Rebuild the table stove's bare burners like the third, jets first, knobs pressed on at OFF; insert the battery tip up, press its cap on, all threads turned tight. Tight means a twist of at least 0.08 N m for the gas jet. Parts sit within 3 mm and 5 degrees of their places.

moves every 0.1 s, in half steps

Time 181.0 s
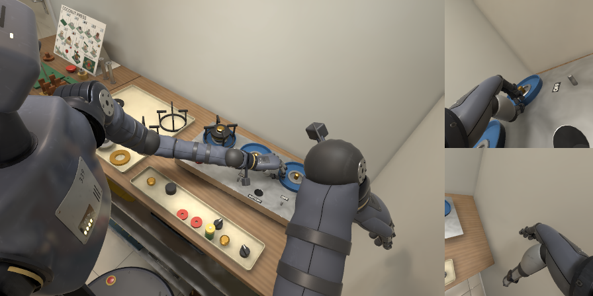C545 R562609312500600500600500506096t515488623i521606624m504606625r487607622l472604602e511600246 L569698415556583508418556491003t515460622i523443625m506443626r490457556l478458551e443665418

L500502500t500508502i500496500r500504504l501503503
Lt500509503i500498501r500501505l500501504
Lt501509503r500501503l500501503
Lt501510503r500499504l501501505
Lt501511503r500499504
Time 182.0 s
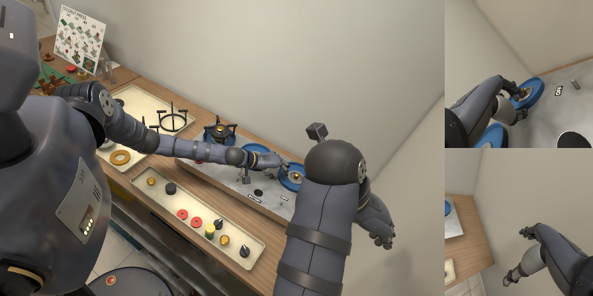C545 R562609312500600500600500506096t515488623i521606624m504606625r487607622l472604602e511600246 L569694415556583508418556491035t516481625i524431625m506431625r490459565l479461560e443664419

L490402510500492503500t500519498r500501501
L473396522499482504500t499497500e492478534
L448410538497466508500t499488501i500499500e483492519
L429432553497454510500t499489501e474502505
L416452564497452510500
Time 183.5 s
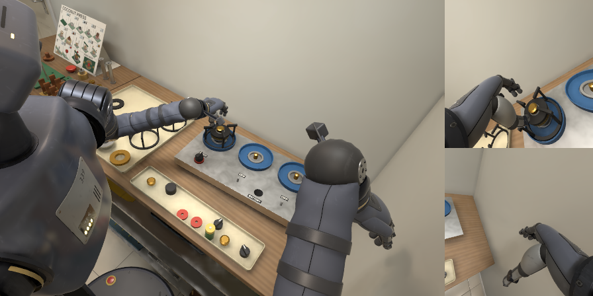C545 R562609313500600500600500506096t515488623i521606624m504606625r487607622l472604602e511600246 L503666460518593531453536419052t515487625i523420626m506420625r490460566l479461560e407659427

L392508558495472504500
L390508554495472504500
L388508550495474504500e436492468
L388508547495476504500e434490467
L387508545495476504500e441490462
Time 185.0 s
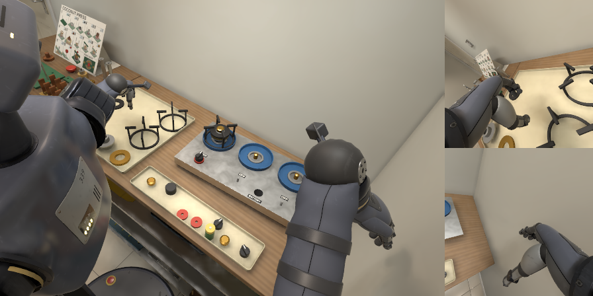C545 R562609313500600500600500506096t515488623i521606624m504606625r487607622l472604602e511600246 L407674490496598518519519404052t515487625i523420626m506420625r490460566l479461560e366651396

L381518510494470498500e482490474
L383518508494468498500
L380520506492468497500
L381522504492466497500
L382524502492464497500
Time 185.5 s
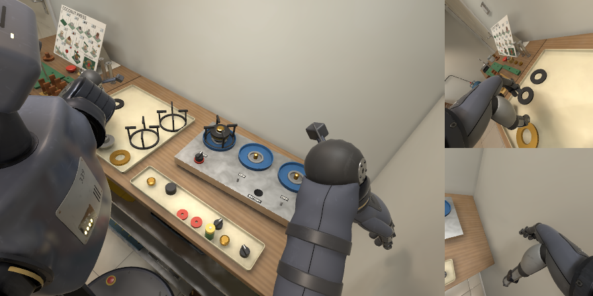C545 R562609312500600500600500506096t515488623i521606624m504606625r487607622l472604602e511600246 L374680492495599510548511413052t515487625i523420626m506420625r490460566l479461560e362649390

L383528501492462497500e492490504
L383530498494460495500
L390532499494458495500
L404536497493460492500
L430536496495470494500
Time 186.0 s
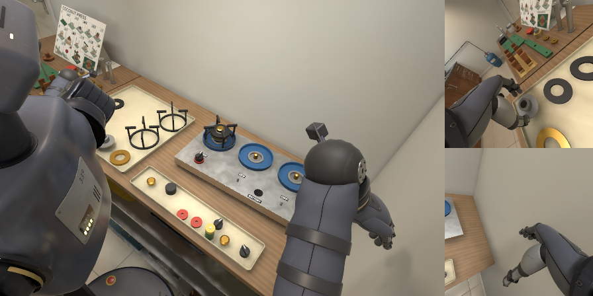C545 R562609312500600500600500506096t515488623i521606624m504606625r487607622l472604602e511601246 L344689492500600501577501437052t515487625i523420626m506420625r490460566l479461560e362648394

L461536498498484499500
L484526501
hold
hold
L501500498
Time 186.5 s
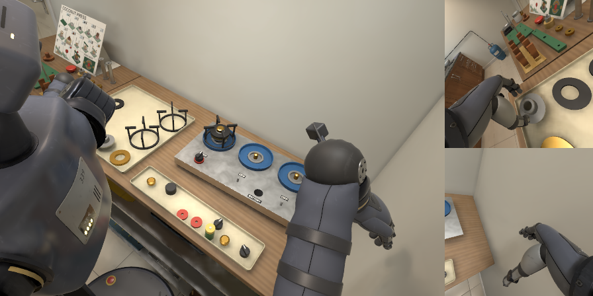C545 R562609312500600500600500506096t515488623i521606624m504606625r487607622l472604602e511601246 L338694491500600500582500442052t515487625i523420626m506420625r490460566l479461560e363648396

hold
hold
hold
L506508502
L509520505
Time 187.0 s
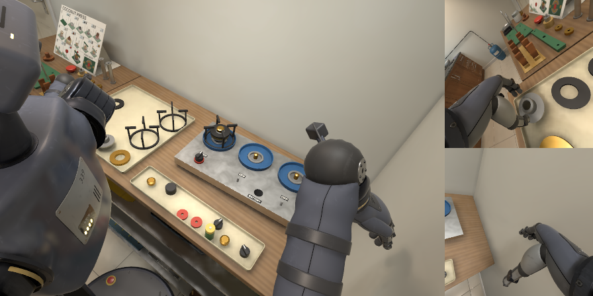C545 R562609312500600500600500506096t515488623i521606624m504606625r487607622l472604602e511601246 L339695492500600501582500442052t515487625i523420626m506420625r490460566l479461560e363649396

L508528503
L503530502
L500528500
L500522500
L498512499
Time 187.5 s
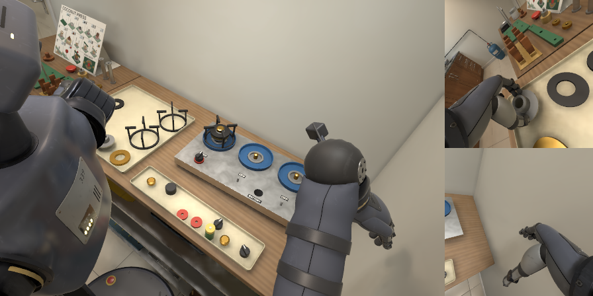C545 R562609313500600500600500506096t515488623i521606624m504606625r487607622l472604602e511601246 L340703492500600500582500442052t515487625i523420626m506420625r490460566l479461560e366651396

L500504500499500502500
hold
hold
Lt500497500i500504500m500504500
Lt500496500i500505500m500505500
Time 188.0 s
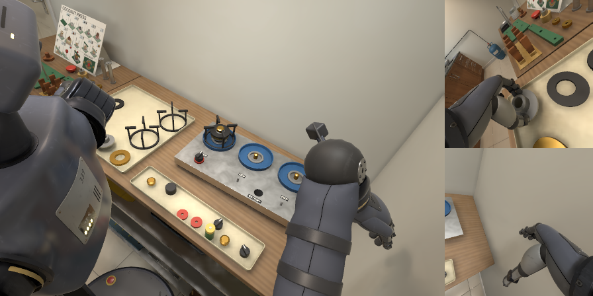C545 R562609313500600500600500506096t515488623i521606624m504606625r487607622l472604602e511601246 L340703492500600500582500442049t515485625i523422626m506422625r490460566l479461560e366651397

Lt500496500i500505500m500505500
Lt500496500i500505500m500505500
Lt500496500i500505500m500505500
Lt500496500i500506500m500505500
Lt500495500i500506500m501500500
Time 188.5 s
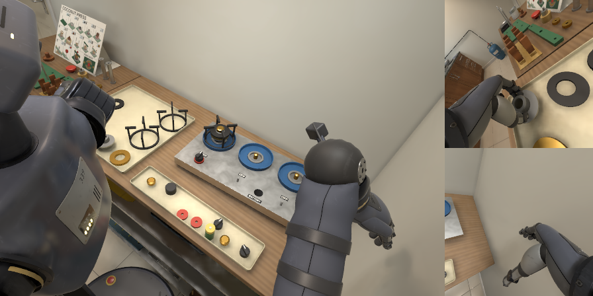C545 R562609313500600500600500506096t515488623i521606624m504606625r487607622l472604602e511601246 L340703492500600500582500442036t515480625i524430626m506429625r490460566l479461560e366651397

Lt500498500i500501500
Lt500490498i500504499m500504499r500500499l500500499
Lt501481495i499509497m499510497r500500497l500500497
Lt501485497i499508498m499508498
Lt502484496i499509498r500500497l501500497
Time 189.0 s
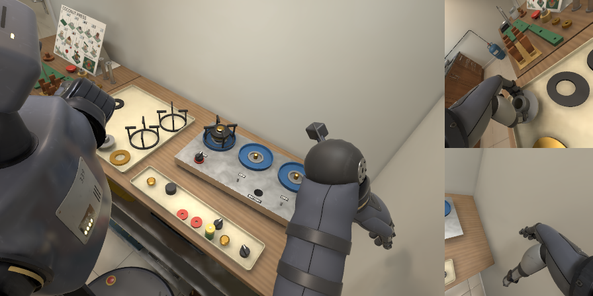C545 R562609313500600500600500506096t515488623i521606624m504606625r487607622l472604602e511601246 L340703492500600500582500442033t515478624i524431625m506430625r490460563l479461557e366651397

Lt502483496m500508498r500500497
Lr500500497l501499498
Lr500500497l500500498
L500494500r500500497l500500498
L500472500t501482495i498510497m500508497l500500498
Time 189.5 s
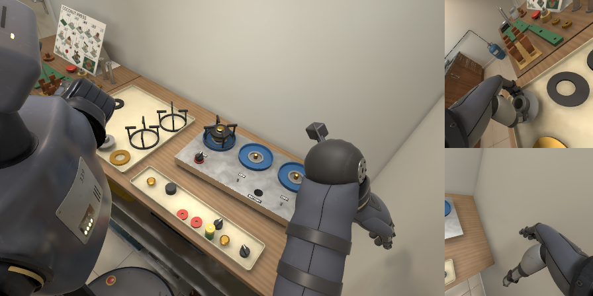C545 R562609313500600500600500506096t515488623i521606624m504606625r487607622l472604602e511601246 L340702492500600500582500442033t515478624i524431625m506430625r490460559l479460554e366651397

L504444501m500509497r500499498l500499498
L520416500500506500500t502479494i498511497m500510496
L541398499501516498500t502477494i499511497r500499498l500499499
L564400499500522500500t503475493i499512497m500511496r499499499l500499499e494492501
L581412499498524499500e503500510
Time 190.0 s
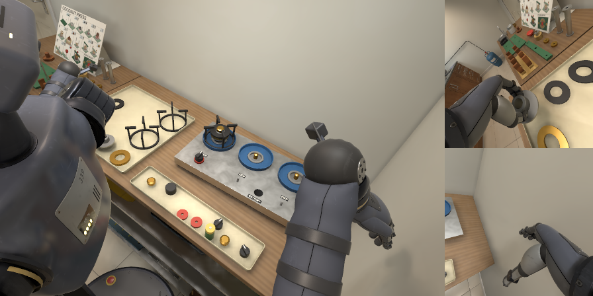C545 R562609312500600500600500506096t515488623i521606624m504606625r487607622l472604602e511600246 L350679492500600500574500433032t515478624i524431625m507430625r490459557l478459551e362647396

L596426503498526499500r500498499l500499499
L604438502500528500500
L611450500500528500500
L614458497498526499500
L616464496498526499500
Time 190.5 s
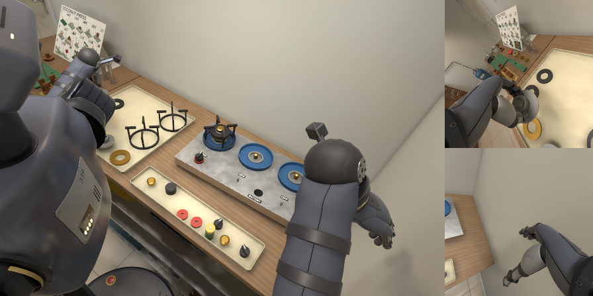C545 R562609313500600500600500506096t515488623i521606624m504606625r487607622l472604602e511601246 L380664492499600500555500416032t515478624i524431625m507430625r490457556l478458551e364647401

L618470495500524500500e515496537
L619474493501524498500e518496542
L620476492500524497500e525498547
L620480489498522499500
L618482488500522500500e529488555
